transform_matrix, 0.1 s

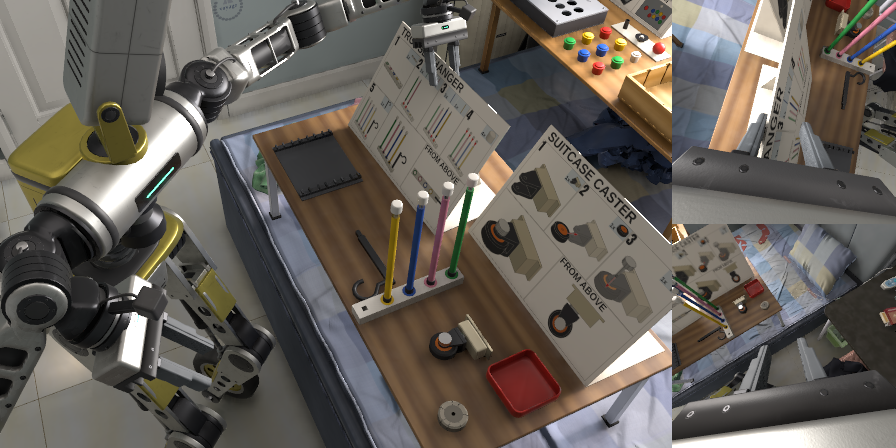R 376 -278 760, 57 30 -77, 48 -88 1, 38. L 396 622 559, 35 -36 -86, -62 -78 8, 46. Base. Camera 681 -559 1455, -27 59 -76, 91 42 0
right matrix: 0.672 0.478 0.565 0.376 0.370 -0.878 0.302 -0.278 0.641 0.006 -0.768 0.760; gripper: 0.038
left matrix: 0.704 -0.619 0.348 0.396 -0.508 -0.782 -0.362 0.622 0.496 0.078 -0.865 0.559; gripper: 0.046
base: 0.000 0.000 0.000

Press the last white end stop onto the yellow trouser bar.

right matrix: 0.672 0.478 0.565 0.376 0.370 -0.878 0.303 -0.278 0.641 0.006 -0.767 0.760
left matrix: 0.686 -0.621 0.380 0.406 -0.531 -0.784 -0.322 0.635 0.498 0.019 -0.867 0.559
